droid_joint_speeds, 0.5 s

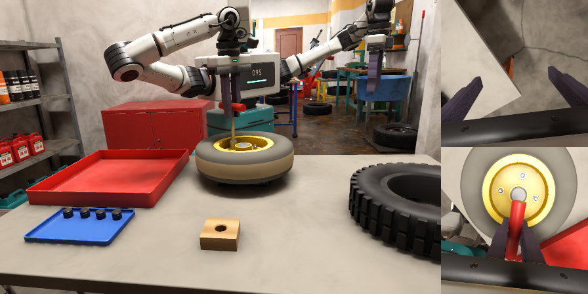R joints 120 64 -86 127 121 -106 -115, 304 -251 1042, 0 0 -100, 5 -100 0, 21. L joints 121 44 -97 88 -68 105 -114, 470 249 1078, 0 0 -100, -34 94 0, 128. Torso joints 303. Base. Camera 973 -776 1197, -78 55 -29, 59 80 -6

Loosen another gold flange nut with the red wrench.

[-0.10, -0.02, 0.16, -0.04, 0.02, -0.08, -1.25, 1.00, 0.00, 0.00, 0.00, 0.00, 0.00, 0.00, 0.00, 0.00, 0.000, 0.000, 0.000, 0.000]
